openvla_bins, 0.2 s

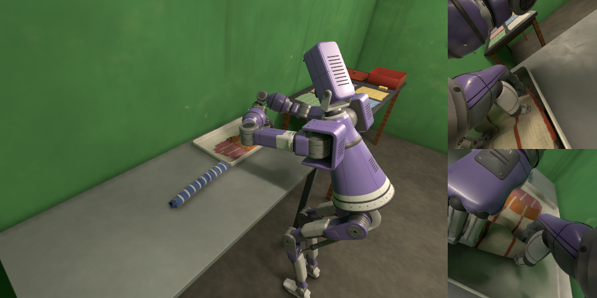R 174 -125 1710, -5 84 55, -66 38 -65, 34, tips 15 23 124, 21 72 125, 4 71 125, -13 71 122. L 269 -81 1653, -5 83 55, -66 39 -65, 29, tips 15 -25 124, 21 -69 125, 4 -69 124, -13 -69 122. Base. Camera 1702, 5 -83 -56

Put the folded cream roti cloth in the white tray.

130 127 130 128 128 128 116 128 125 128 128 132 128 128 130 128 128 130 128 129 127 130 128 128 128 112 128 129 128 128 125 128 128 125 128 128 126 128 128 128 128
